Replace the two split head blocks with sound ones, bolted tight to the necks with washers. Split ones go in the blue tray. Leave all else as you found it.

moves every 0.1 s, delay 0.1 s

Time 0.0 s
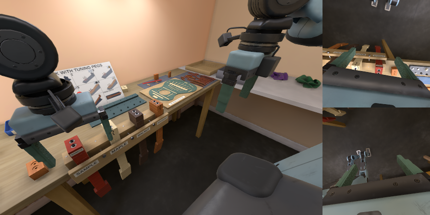C535 R549544319500600501582500558110e620510298 L455561295501600501418501442110e402518239 E464535

hold
B501499500
B503496501
B506492502
B510489503
B514485504
B517481504
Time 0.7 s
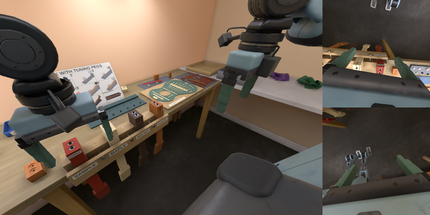C535 R549544319500600501582500558110e620510298 L455561295501600501419501442110e402518239 E464535

B519478505
B522475506
B524472507
B526470507
B528468508
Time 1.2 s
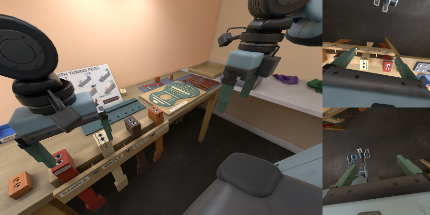C535 R549544319500600501582500558110e620510298 L455561295501600501419501442110e402518239 E464535

B530466509
B532464509
B533463509
B533462509
B534462509
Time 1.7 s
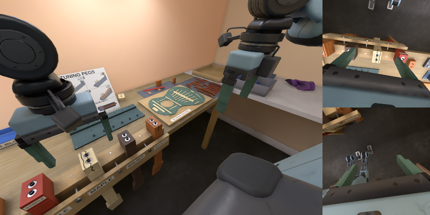C535 R549544319500600501582500558110e620510298 L455561295501600501419501442110e402518238 E464535

B534461509
B533462509
B533463510
B532464509
B531465509
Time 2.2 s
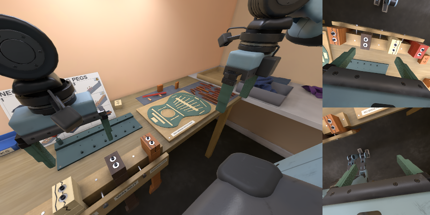C535 R549544319500600501582500558110e620510298 L455561295501600501419501442110e402518238 E464535

B529467508
B527469507
B525471507
B522474506
B520478506
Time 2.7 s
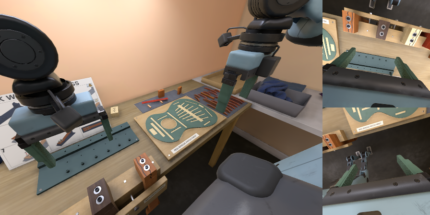C535 R549544319500600500582500558110e620510298 L455561295501600501419501442110e402518238 E464535

B517481505
B514484504
B511487503
B508491502
B504495501
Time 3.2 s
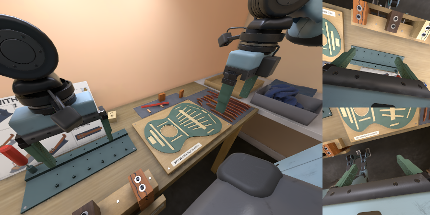C535 R549544319500600500582500558110e620510297 L455561295501600501419501442110e402518238 E464535

hold
hold
hold
hold
hold
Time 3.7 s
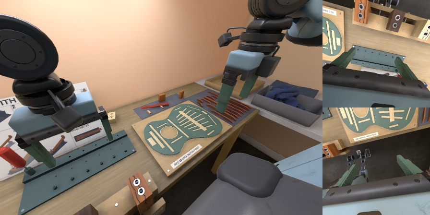C535 R549544319500600501582500558110e620510298 L455561295501600501419501442110e402518239 E464535

E505501
E524505
E554512
E588520
E617527
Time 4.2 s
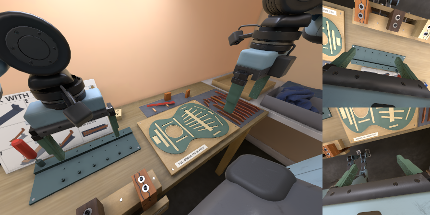C536 R556544315500600501586500551110e626510287 L461561298501600501414501449110e403518247 E469536

E634531
E636531
E623528
E597523
E562515
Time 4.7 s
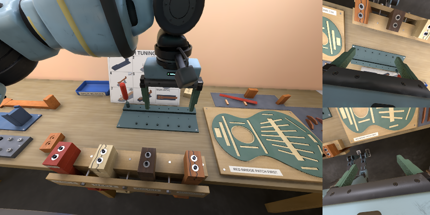C545 R597541263500600501599500486110e635507198 L512558310501600500401501514110e435515305 E508545

hold
hold
hold
hold
hold
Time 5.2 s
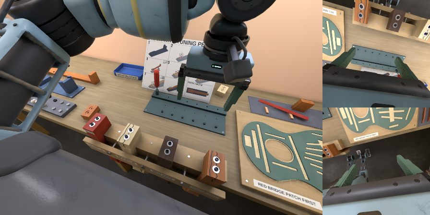C548 R602540242500600501594500465110e624506171 L529557306501600500406501535110e452514318 E520548

hold
L497499506500500501460
L493499514500500501460
L486502526500500500460
L480505537500500500460
L477507544500500500464
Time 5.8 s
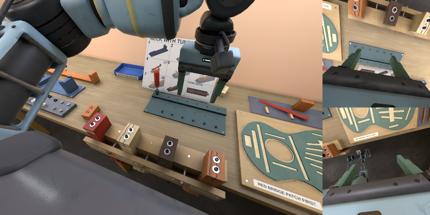C548 R602540242500600501594500465110e624506171 L524557314500600500406500535073e449515319 E520548

L476507546
L476507545e479506503
L476507546
L477507546
L477508545
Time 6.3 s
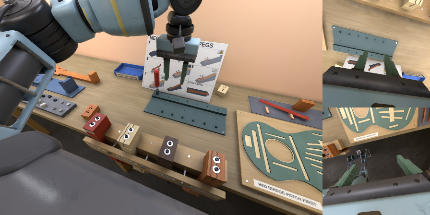C548 R602540242500600501594500465110e624506171 L512561339501600500406500535044e438520322 E520548

L476508546
L477507546500500500500
L477507544
L480507539e502504501
L486506529e503501500
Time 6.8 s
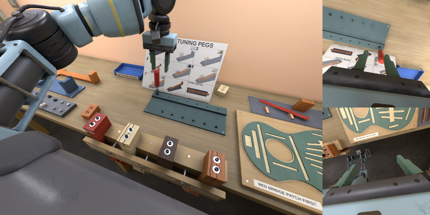C548 R602540242500600501594500465110e624506171 L499565364500600500406500535044e435525323 E520548

L492506516
L497504507
hold
hold
hold
L501506500
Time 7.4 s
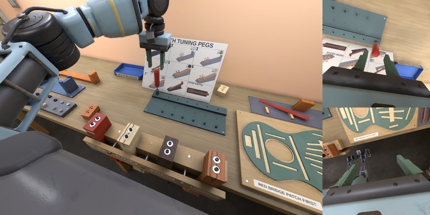C548 R602540242500600501594500465110e624506171 L496567370500600500406500535044e436526323 E520548

L501514502
L501526504
L502534505501501499500
L501537503
L500533501500500500500e498514502
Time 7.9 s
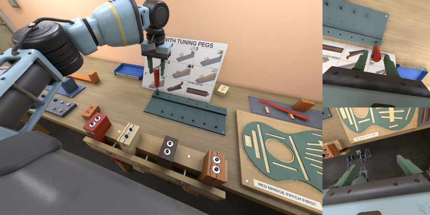C548 R602540242500600501594500465110e624506171 L496577372501600501406500535044e435531324 E520548

L500526500e499510501
L501518500e499506500
L500509500e499503500
hold
hold
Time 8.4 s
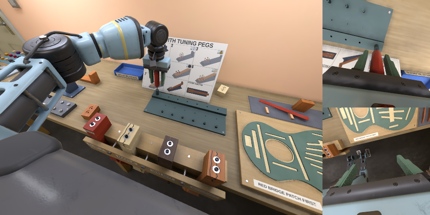C548 R602540242500600501594500465110e624506171 L497590372501600501406500535044e435536325 E520548

hold
L500499500500500500460
L500500500500500500460
L500500500500500500461
hold
hold
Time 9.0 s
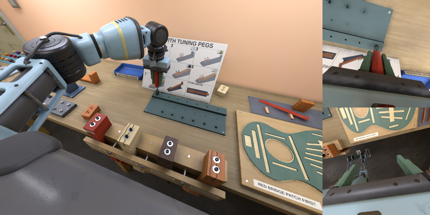C548 R602540242500600501594500465110e624506171 L497590372501600501406500535026e434536325 E520548

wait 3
L500493500
L500484500
L501469500
L500459498500501500500
L496457487500506500500
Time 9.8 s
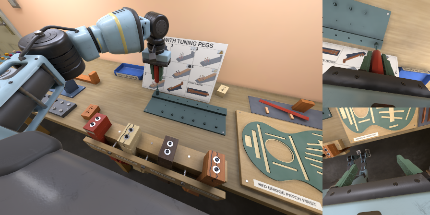C548 R602540242500600501594500465110e624506171 L497580372501600501406500535026e435534324 E520548

L493461474500513500500
L489466465500517500500e475482494
L488470461500518501500e473484493
L487475459499519501500e474488493
L488482458499519500500e476493494
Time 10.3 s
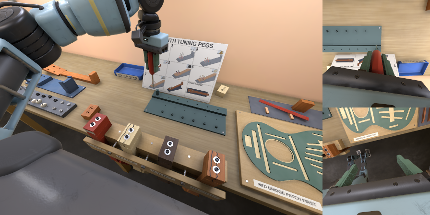C548 R602540242500600501594500465110e625505171 L492561356500600502419499559026e425523322 E520548

L487486456499520500500e475494493
L486493454499520501500
L486497452499520500500
L486499451499519500500
L486501451499519501500
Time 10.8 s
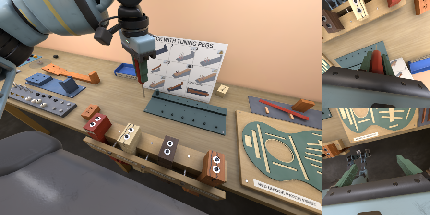C548 R602540242500600501594500465110e624506171 L485556331501600501446499584026e412522318 E520548

L486500452499519501500e484498493
L487500453499519500500e485497493
L488500456499517500500e488497494
L490500466499513500500
L494501478498512500500
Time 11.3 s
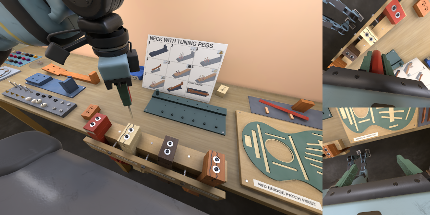C548 R602540242500600501594500465110e624506171 L477556307500600501476499597026e403521315 E520548

L498501490498527501500
L500501497499545501500
L500501500499553500500e503510504
L500501500499555500500
L500501500500555500500
